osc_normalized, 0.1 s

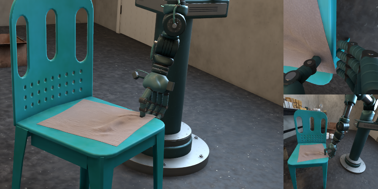R 408 443 446, 33 14 -93, -86 -36 -36, 32, tips 0 -30 144, 35 20 147, 12 20 147, -12 20 147, -35 20 146. Camera 1295 1732 1066, -52 -79 -33, -85 53 8

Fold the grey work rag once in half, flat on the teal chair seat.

[-0.011, -0.005, 0.004, 0.000, 0.000, 0.000, 0.59, 0.000, -0.009, 0.002, 0.000, -0.019, -0.003, 0.000, -0.019, -0.003, 0.000, -0.019, -0.003, 0.000, -0.019, -0.003]
